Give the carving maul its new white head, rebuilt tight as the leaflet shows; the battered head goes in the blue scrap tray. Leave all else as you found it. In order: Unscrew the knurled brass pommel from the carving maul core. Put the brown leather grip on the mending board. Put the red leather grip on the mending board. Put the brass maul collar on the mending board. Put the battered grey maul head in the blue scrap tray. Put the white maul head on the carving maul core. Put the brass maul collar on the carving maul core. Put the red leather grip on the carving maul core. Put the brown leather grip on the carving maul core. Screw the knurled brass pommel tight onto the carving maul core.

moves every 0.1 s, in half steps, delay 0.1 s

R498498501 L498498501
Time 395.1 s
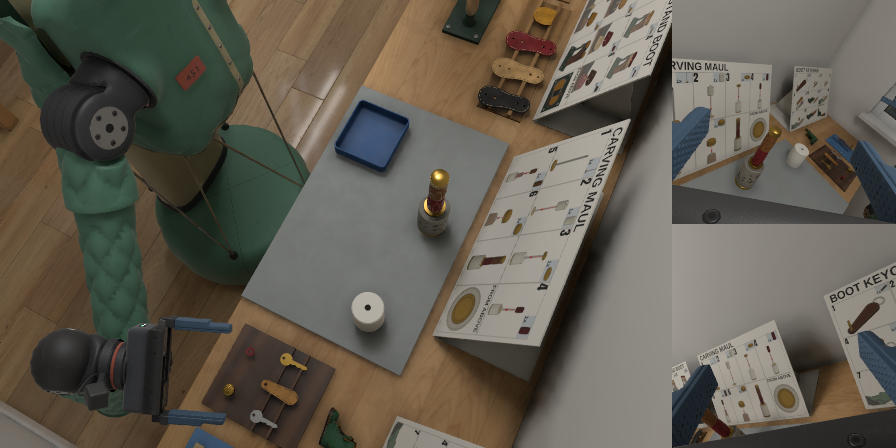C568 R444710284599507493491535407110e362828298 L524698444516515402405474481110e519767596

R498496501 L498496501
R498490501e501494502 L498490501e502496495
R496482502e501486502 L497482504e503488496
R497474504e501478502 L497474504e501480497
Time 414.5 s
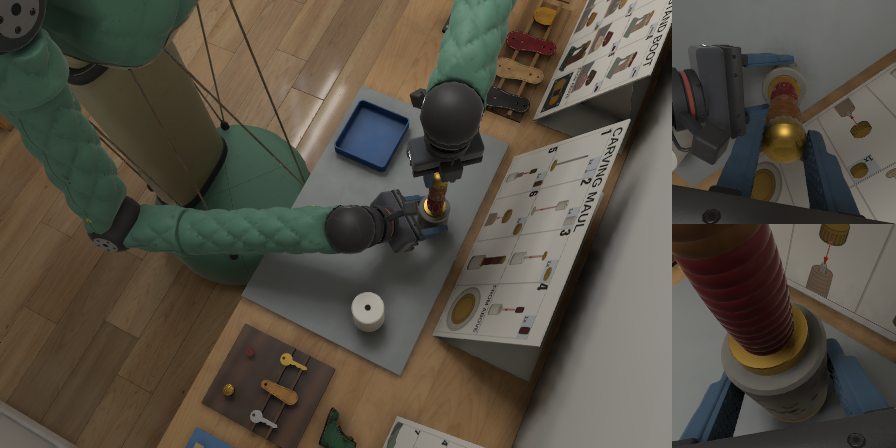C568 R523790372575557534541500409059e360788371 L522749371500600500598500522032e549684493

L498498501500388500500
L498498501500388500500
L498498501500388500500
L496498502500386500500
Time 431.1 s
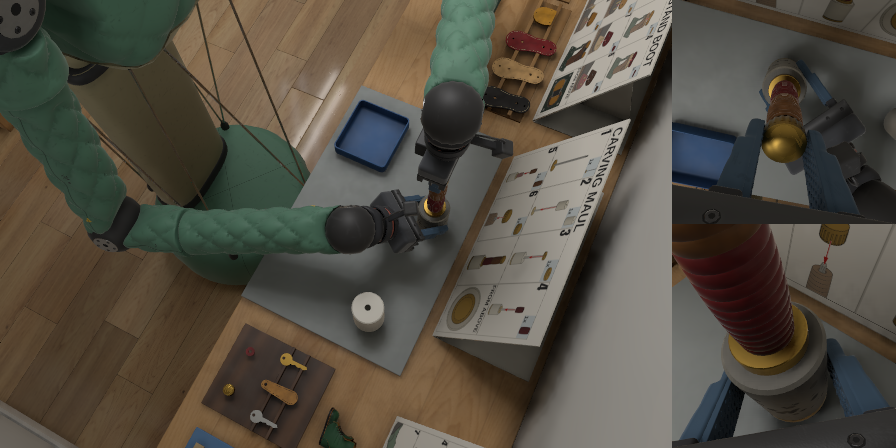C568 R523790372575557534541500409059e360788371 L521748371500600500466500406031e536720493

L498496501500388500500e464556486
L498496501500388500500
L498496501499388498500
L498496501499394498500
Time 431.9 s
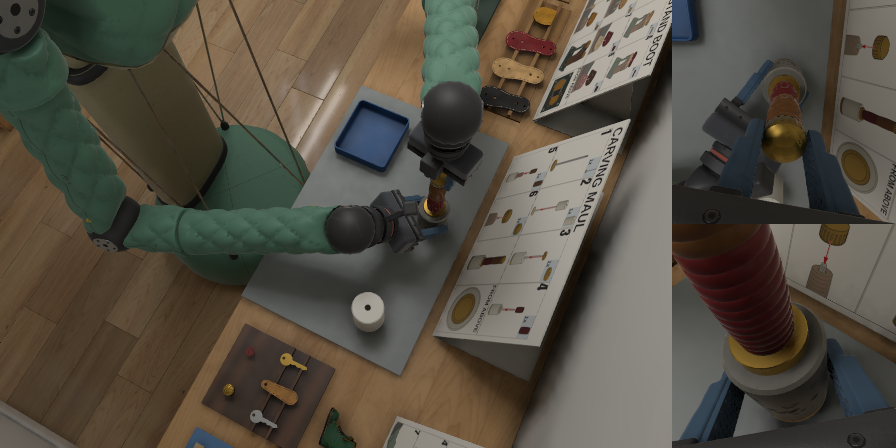C568 R523790372575557534541500409059e361788371 L521748371500600500577500437031e523737488

L499498503
hold
L499498503500500500510
L498498501500500500509
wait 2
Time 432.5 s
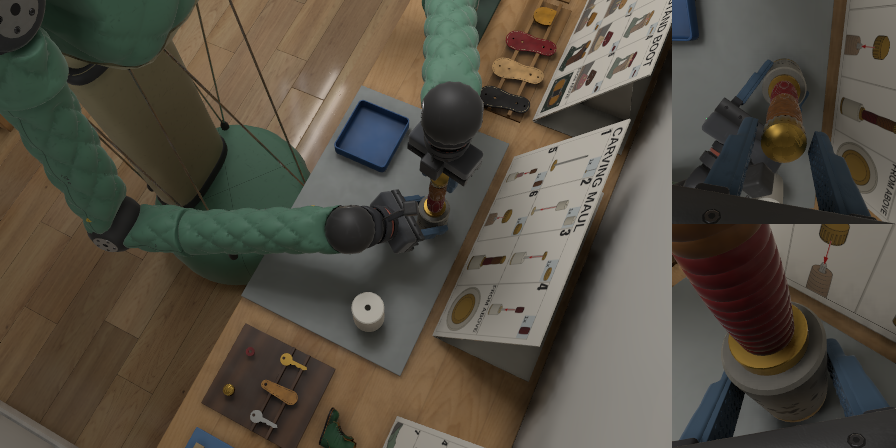C568 R523790372575557534541500409059e361788371 L521748371500600500577500436041e523737488

hold
hold
hold
L499496503
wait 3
L497498504500546500500
L497498504500592500500
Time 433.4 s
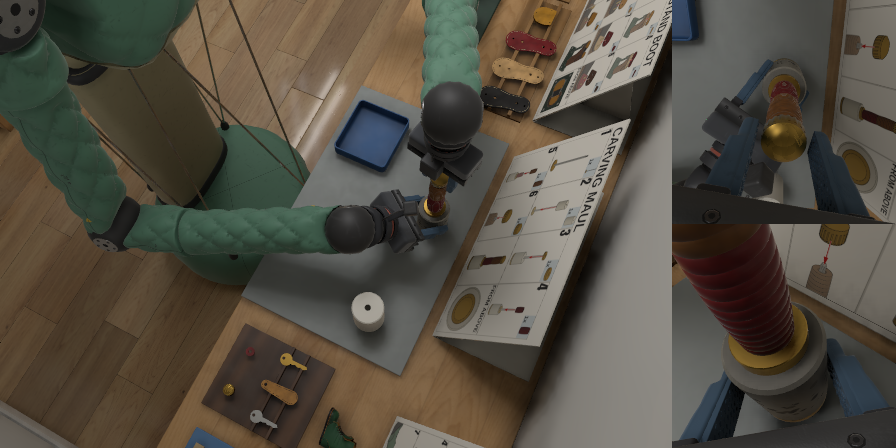C568 R523790372575557534541500409059e361788371 L521748371500600500575500434040e523737488

L499496503500612500500e538448514
L499496503498612501500
L499496503498614501500
L499496503500614500500
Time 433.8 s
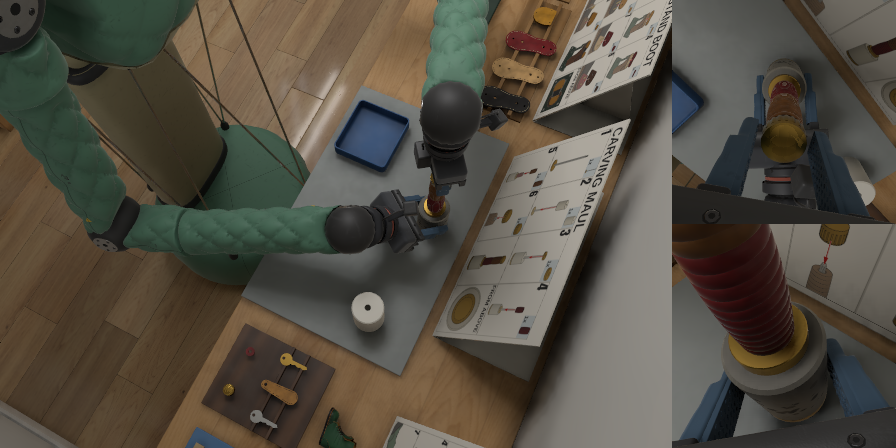C568 R523790372575557534541500409059e360788371 L521748371500600500505500400040e531727491

L498496501500614500500
L498496501500612500500
L498496501500612500500e521460501
L499496503500612500500
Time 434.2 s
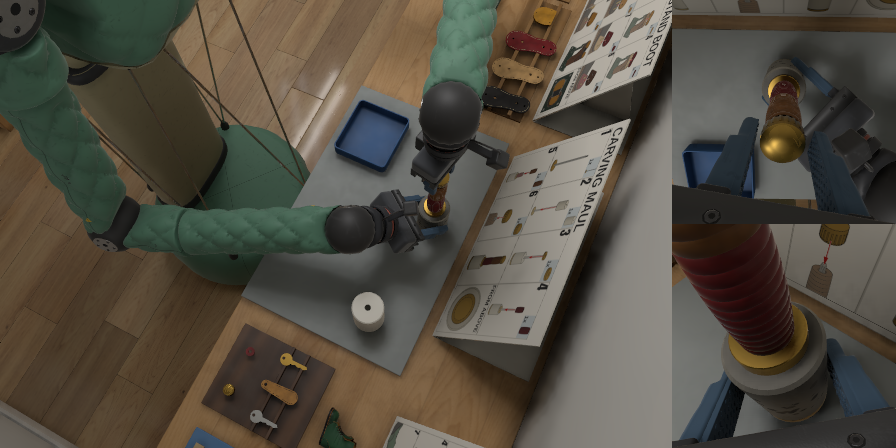C568 R523790372575557534541500409059e360788371 L521748371501600500430501429040e538716493

L499498503501612502500
L499496503498612501500
L498496501498614501500
L499496503500614500500
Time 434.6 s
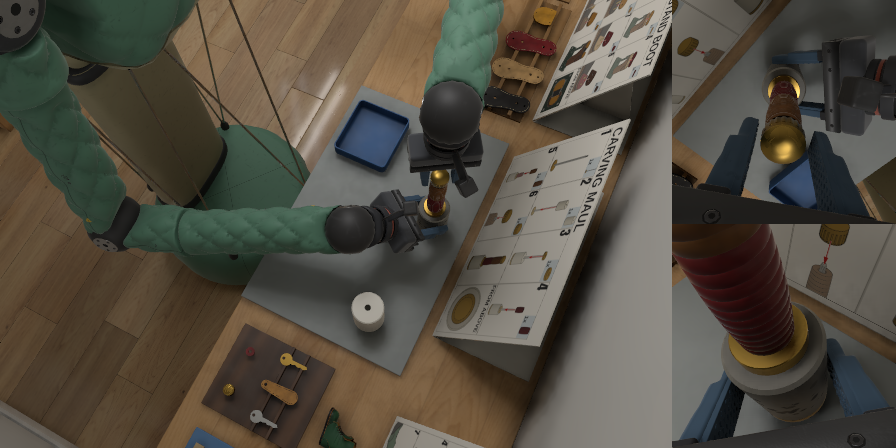C568 R523790372575557534541500409059e360788371 L521748371500600500400500504040e542707494

L498496501500612500500
L498498501500612500500e509474496
L499496503500612500500
L499498503500612500500
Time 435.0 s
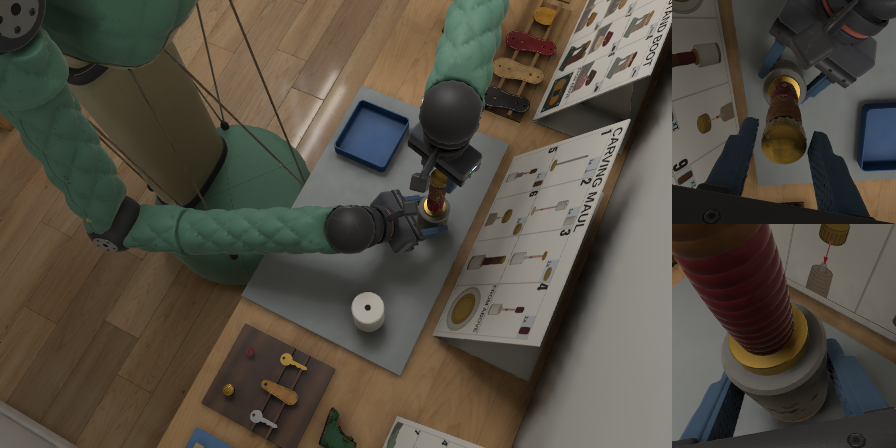C568 R523790372575557534541500409059e360788371 L521748371500600500435500576040e545699494

L499496503500612500500
L496498502500612500500
L498496501500612500500
L498496501500614500500
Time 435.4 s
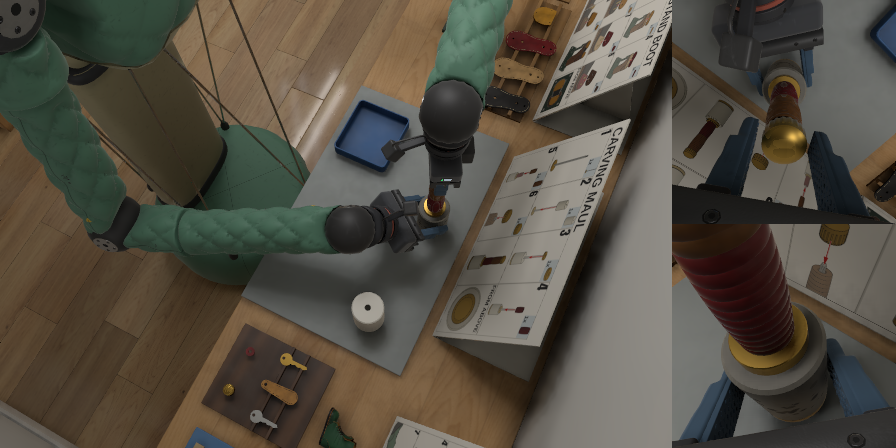C568 R523790372575557534541500409059e360788371 L521748371500600500512500599040e547692494

L499496503500614500500
L499496503500614500500
L498496501500610500500
L498498501502604499500
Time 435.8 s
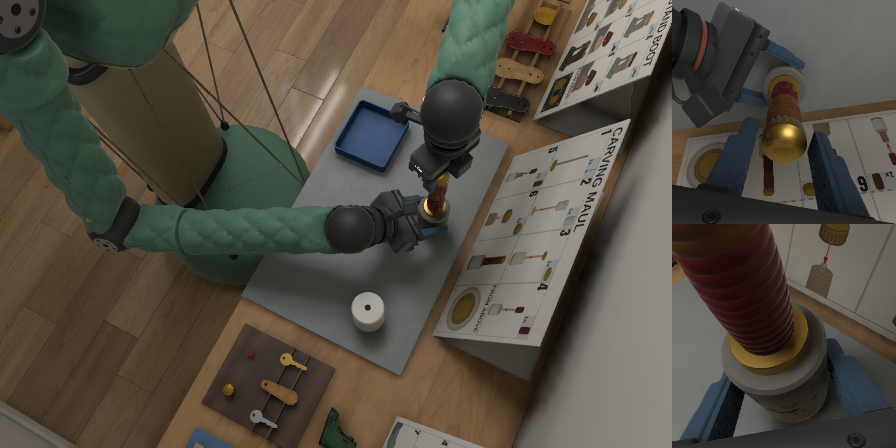C568 R523790372575557534541500409059e360788371 L521748371500600500582500558040e549686494

L498498501500566500500
L498496501500526500500
hold
L497498504500500500460
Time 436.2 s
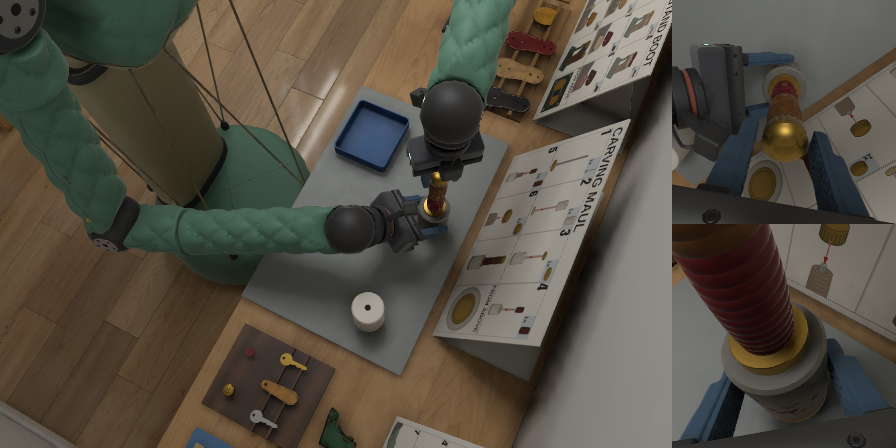C568 R523790372575557534541500409059e360788371 L521748371500600500598500521040e549682493

hold
hold
hold
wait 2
L498496501500454500500
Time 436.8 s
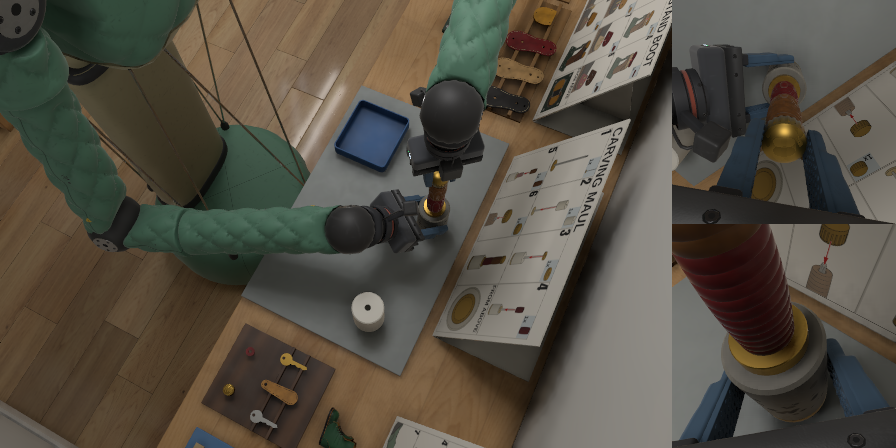C568 R523790372575557534541500409059e360788371 L521748371500600500598500522031e549682493

L498496501500408500500
L498496501500390500500e492534497
L498496501500386500500
L498496501500388500500
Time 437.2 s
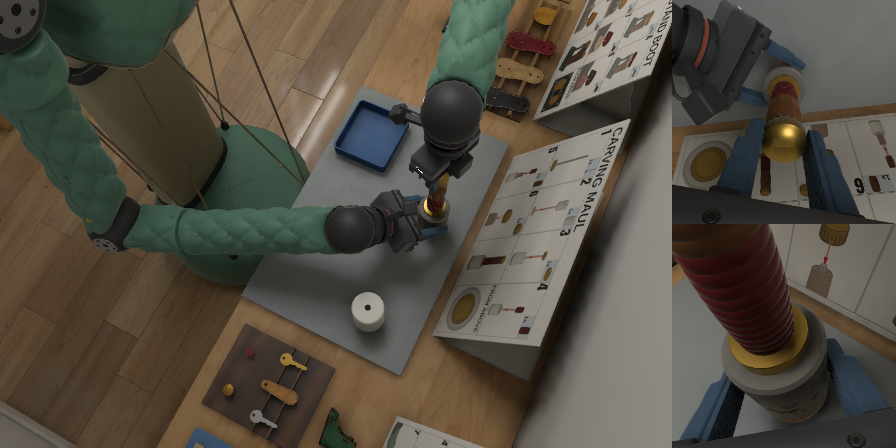C568 R523790372575557534541500409059e360788371 L521748371500600500566500575031e549686494

L496498502500388500500
L496498502500386500500
L498498501500388500500
L498498501500390500500
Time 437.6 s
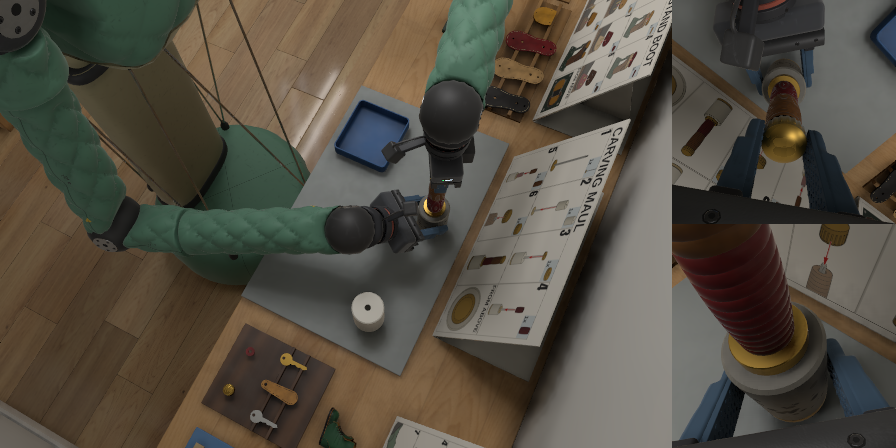C568 R523790372575557534541500409059e360788371 L521748371500600500489500599031e547692494

L499498503500386500500
L497498504498388501500e486542498
L496496502500386500500
L498496501500386500500
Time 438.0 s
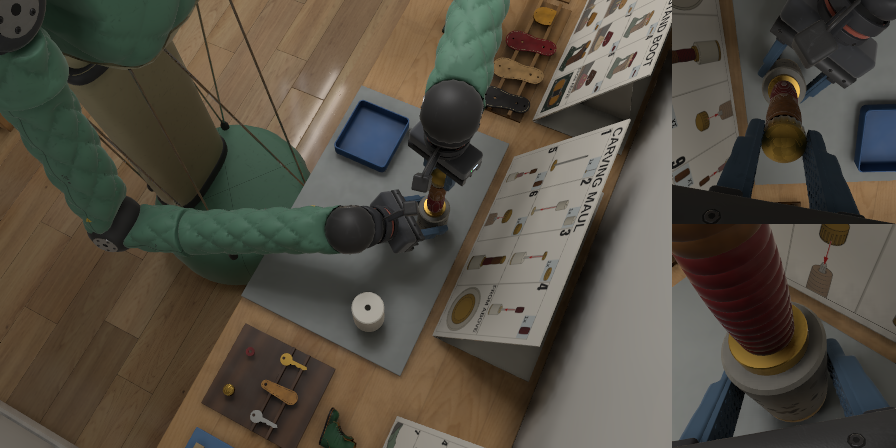C568 R523790372575557534541500409059e360788371 L521748371500600500419500559031e545699495

L498496501500388500500
L498496501500388500500
L496496502500388500500e479548493
L498496501500386500500
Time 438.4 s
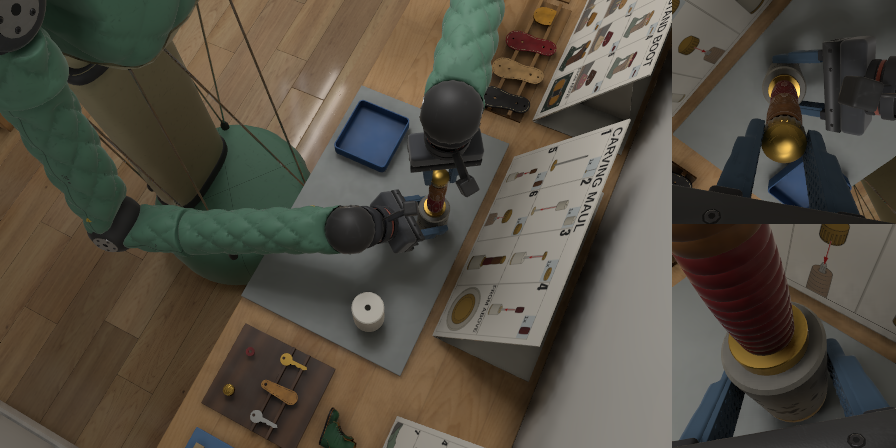C568 R523790372575557534541500409059e360788371 L521748371500600500402500481031e542707494

L498496501500388500500
L498496501498386501500
L498498501498388501500
L498498501500388500500
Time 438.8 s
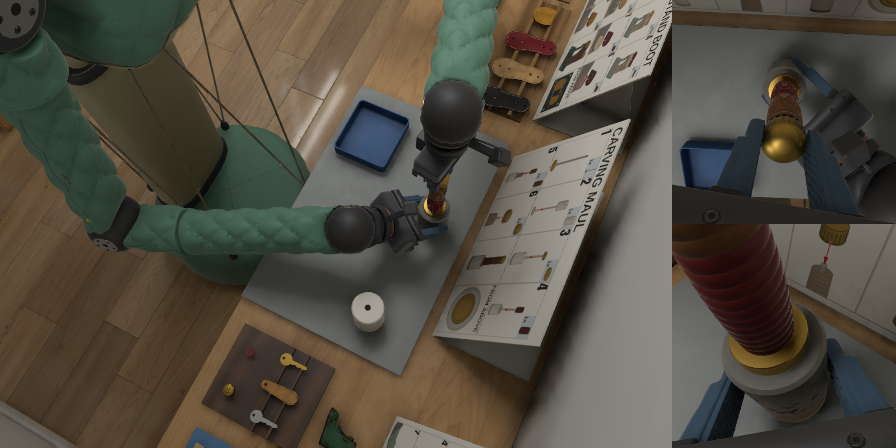C568 R523790372575557534541500409059e360788371 L521748371500600500448500415031e537716493

L496498502502388499500
L498496501499386498500e465554484
L498498501499386498500
L496498502500388500500
